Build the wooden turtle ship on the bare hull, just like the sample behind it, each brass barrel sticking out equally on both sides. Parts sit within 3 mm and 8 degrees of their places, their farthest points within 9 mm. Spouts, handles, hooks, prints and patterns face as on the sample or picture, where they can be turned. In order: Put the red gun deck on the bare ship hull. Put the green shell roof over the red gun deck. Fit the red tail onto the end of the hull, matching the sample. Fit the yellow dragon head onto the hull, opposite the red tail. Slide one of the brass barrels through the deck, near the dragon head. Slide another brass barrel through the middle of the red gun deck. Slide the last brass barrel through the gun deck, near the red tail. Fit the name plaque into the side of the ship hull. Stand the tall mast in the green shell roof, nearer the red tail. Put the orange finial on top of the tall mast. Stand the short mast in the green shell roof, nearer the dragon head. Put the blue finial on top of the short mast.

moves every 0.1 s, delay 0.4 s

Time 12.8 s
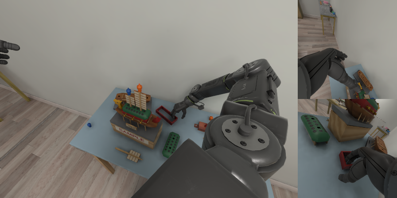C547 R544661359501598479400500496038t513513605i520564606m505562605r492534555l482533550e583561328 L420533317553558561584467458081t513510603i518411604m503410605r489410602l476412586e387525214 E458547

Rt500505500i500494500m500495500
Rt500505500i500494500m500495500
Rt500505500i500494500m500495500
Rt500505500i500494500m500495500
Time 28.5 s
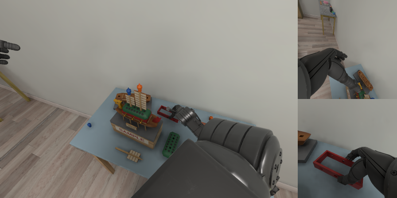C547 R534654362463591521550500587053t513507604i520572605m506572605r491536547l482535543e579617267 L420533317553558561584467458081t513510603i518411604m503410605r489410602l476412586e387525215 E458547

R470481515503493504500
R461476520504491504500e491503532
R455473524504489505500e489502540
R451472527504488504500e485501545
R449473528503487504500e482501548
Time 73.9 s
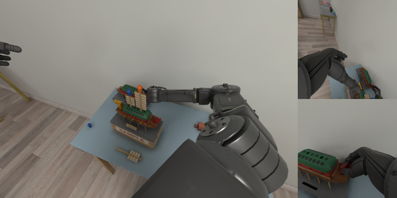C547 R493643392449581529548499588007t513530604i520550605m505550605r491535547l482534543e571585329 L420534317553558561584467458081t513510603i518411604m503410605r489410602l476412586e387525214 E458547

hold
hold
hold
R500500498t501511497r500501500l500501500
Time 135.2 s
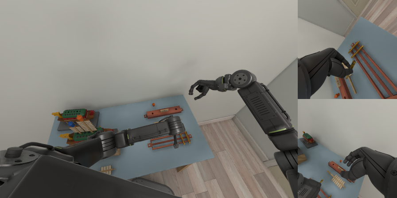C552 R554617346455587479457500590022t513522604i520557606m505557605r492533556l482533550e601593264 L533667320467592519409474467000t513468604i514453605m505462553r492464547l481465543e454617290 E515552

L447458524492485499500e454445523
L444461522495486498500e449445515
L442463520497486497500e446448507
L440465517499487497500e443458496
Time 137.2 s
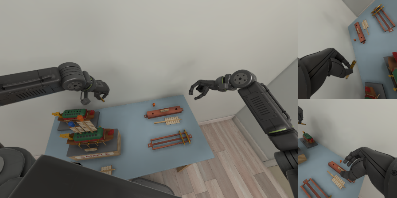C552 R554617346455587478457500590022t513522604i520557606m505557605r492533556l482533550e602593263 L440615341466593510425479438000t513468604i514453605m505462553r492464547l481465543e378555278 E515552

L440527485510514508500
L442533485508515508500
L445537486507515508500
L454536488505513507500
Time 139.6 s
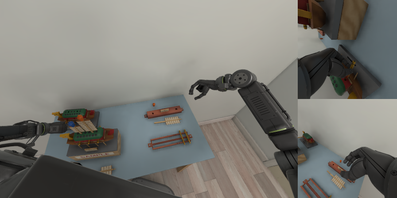C552 R554617346455587478457500590022t513522604i520557606m505557605r492533556l482533550e602593264 L368677330469579553405470489000t513468604i514453605m505462553r492464547l481465543e378572271 E515552

L502498499
hold
L502498498
hold
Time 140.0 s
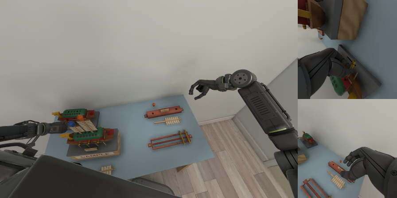C552 R554616346455587478457500590022t513522604i520557606m505557605r492533556l482533550e602593264 L368677330469579553405470489000t513468604i514453605m505462553r492464547l481465543e378572272 E515552

hold
hold
L501499499501500500500
hold
L501499499502500500500
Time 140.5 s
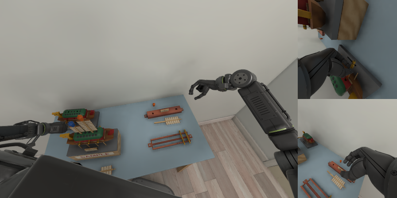C552 R554616346455587478457500590022t513522604i520557606m505557605r492533556l482533550e602593264 L368677330469579553405470489000t514468605i514453605m505462553r492464547l481465543e378571271 E515552

hold
L501499498502500500500
hold
L502499498502500500500
L502498499502501500500
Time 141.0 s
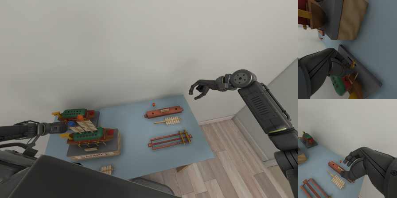C552 R554616346455587478457500590022t513522604i520557606m505557605r492533556l482533550e602593264 L368677330469578554405470489000t514468605i514453605m505462553r492464547l481465543e378571271 E515552

L501498499502501500500
L501499498502500501500
L501499498
L501499498501500500500
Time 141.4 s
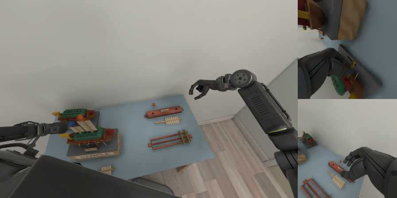C552 R554616346455587478457500590022t513522604i520557606m505557605r492533556l482533550e602593264 L368677330469577555405470488000t514468605i514453605m505462553r492464547l481465543e378572271 E515552

hold
hold
hold
L501499500
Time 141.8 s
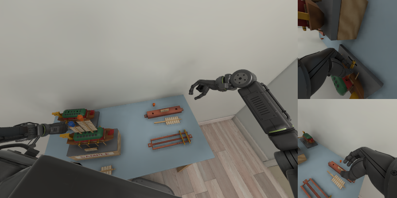C552 R554616346455587478457500590022t513522604i520557606m505557605r492533556l482533550e602593264 L369677330469576557405470488000t514468605i514453605m505462553r492464547l481465543e378572271 E515552

L500499501
hold
L500498501
L500498502
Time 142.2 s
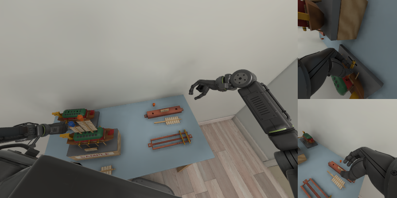C552 R554616346455587478457500590022t513522604i520557606m505557605r492533556l482533550e602593264 L369677330469576557405470488000t514468605i514453605m505462553r492464547l481465543e378572271 E515552

L500498503
L500499504
L500499503
L501499502
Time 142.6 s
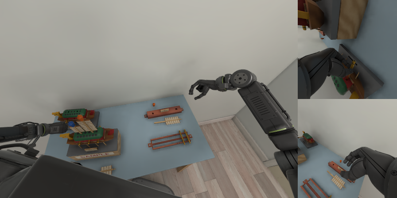C552 R554616346455587478457500590022t513522604i520557606m505557605r492533556l482533550e602593264 L368677331469576557405470489000t514468605i514453605m505462553r492464547l481465543e378572271 E515552

hold
hold
L501499499
hold
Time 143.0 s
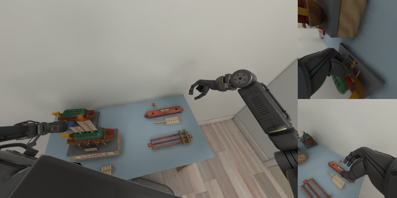C552 R554616346455587478457500590022t513522604i520557606m505557605r492533556l482533550e602593264 L368677332469576557405470488000t514468605i514453605m505462553r492464547l481465543e379573271 E515552

hold
L500499502
L500499506t500489496i501509497
L500499511
L499499515
L499499518
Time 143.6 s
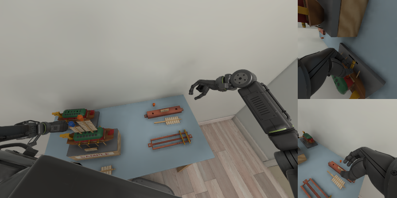C552 R554616346455587478457500590022t513522604i520557606m505557605r492533556l482533550e602593264 L368677333469576557405470488000t514468605i514453605m505462553r492464547l481465543e379573271 E515552

L499499519
L499498518
L500499514t501493497
L500499511i501508497
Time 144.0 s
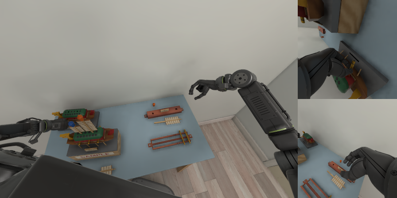C552 R554616346455587478457500590022t513522604i520557606m505557605r492533556l482533550e602593264 L368677337469576557405470489000t513467604i514453605m505462553r492464547l481465543e380575273 E515552

L500499508t500502501i500499501m500501510r500502509l501502508
Lt500500502i500502501
Lt500499501i500498500
Lt500501500i500502499m500500502r500500502
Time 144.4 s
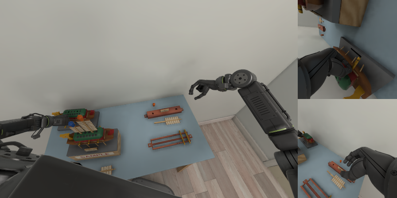C552 R554616346455587478457500590022t513522604i520557606m505557605r492533556l482533550e602593264 L367677343469576557405470488000t513464603i514456605m505462553r492464547l481465543e382578275 E515552

Lt501496497i501506497m500500499r500500499l500500499
Lt501492497i502511497m500500497r500500497l500500498
Lt501493498i502509498
Lt501495499i501507498
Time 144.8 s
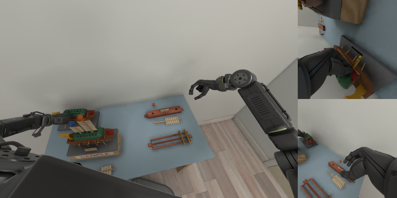C552 R554616346455587478457500590022t513522604i520557606m505557605r492533556l482533550e602593264 L367677345469576557405470488000t513464605i514455606m505463563r492466556l482467550e383579277 E515552

Lt500502500i499499499m500500501r500500501
Lt500510501i498491500m500500502l500500501
Lt500512500i499489500m500500502r500500502
Lt500511500i499490500l500500501
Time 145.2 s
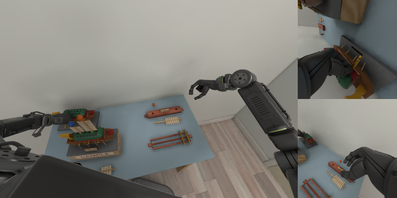C552 R554616346455587478457500590022t513522604i520557606m505557605r492533556l482533550e602593264 L367677345469576557405470488000t513464604i515456606m506463560r492466553l482467549e383579277 E515552

Lt500505500l500500501
hold
hold
hold
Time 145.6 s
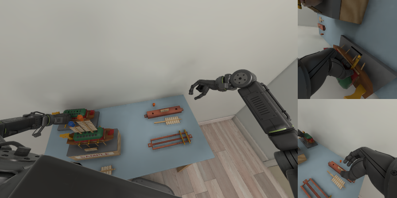C552 R554616346455587478457500590022t513522604i520557606m505557605r492533556l482533550e602593264 L367677345469576557405470488005t513474604i513448605m506463562r492466555l482467549e383580277 E515552

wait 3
L501500496501500500500
L500502492503501500500
L500503487504501501500
L500504483505502501500
L500505481505502501500
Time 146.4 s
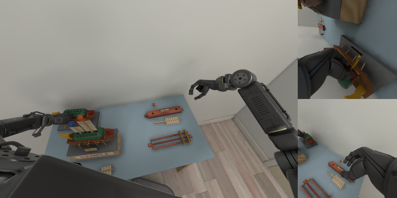C552 R554616346455587478457500590022t513522604i520557606m505557605r492533556l482533550e602593264 L367677345469576557405470488011t513477605i513444605m506463562r492466555l482467550e383580277 E515552

L500505481506503501500
L500505481505502501500
L500505483505502501500
L500503486
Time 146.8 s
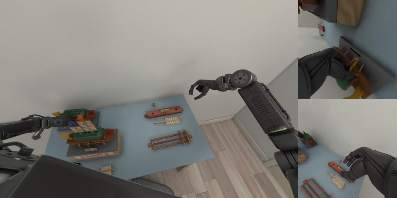C552 R554616346455587478457500590022t513522604i520557606m505557605r492533556l482533550e602593264 L367678342469574560405470488011t513477605i513444605m506463562r492466555l482467550e382580274 E515552

L500502491503501500500
hold
L501499498
hold
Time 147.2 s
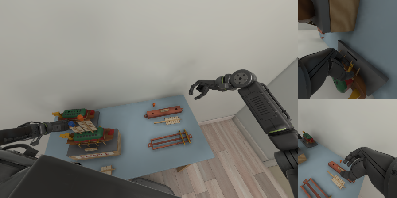C552 R554616346455587478457500590022t513522604i520557606m505557605r492533556l482533550e602593264 L367680336470570565405470489011t513477605i513444605m506463562r492466555l482467550e381580271 E515552

hold
L501498498t500496500i500502500
L501497498t500494500i500504500
Lt500494500i500504500
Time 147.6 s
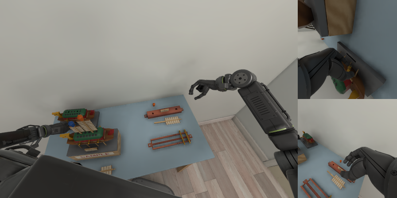C552 R554616346455587478457500590022t513522604i520557606m505557605r492533556l482533550e602593264 L367680334471568567405470489011t513477605i513444605m506463562r492466555l482467550e381581269 E515552

Lt500495500i500504500
Lt500495500i501504500
Lt500495500i501504500
Li501505500
Lt500496498i500504498
